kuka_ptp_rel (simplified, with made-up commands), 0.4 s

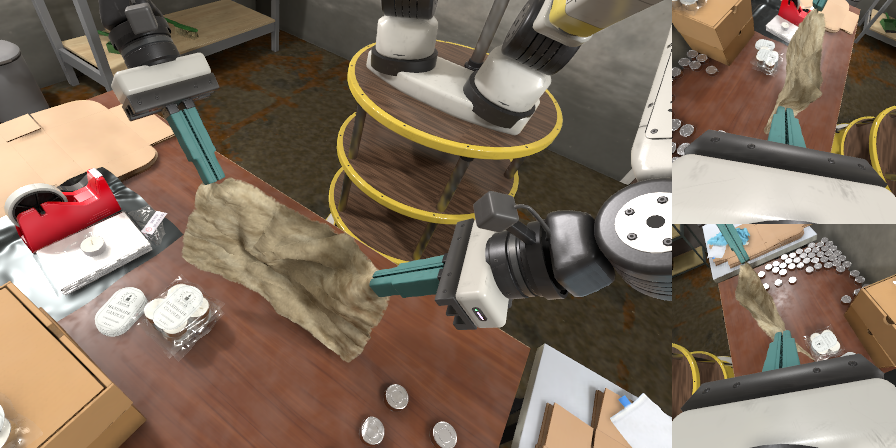R joints -16 56 -47 70 72 84 60, 749 -80 244, 11 66 -74, 99 -16 0, 1. L joints 16 46 -2 74 38 67 66, 721 191 217, 14 -65 -75, -98 -21 0, 2. Camera 974 244 586, -59 -31 -75, -59 80 13

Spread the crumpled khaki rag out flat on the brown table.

R: PTP_REL {A1 -0.03, A2 -0.05, A3 -0.01, A4 0.08, A5 -0.01, A6 -0.01, A7 -0.04}
R: GRIP(0.6)
L: PTP_REL {A1 1.89, A2 6.08, A3 -0.17, A4 -16.82, A5 -3.15, A6 13.14, A7 1.33}
L: GRIP(3.3)
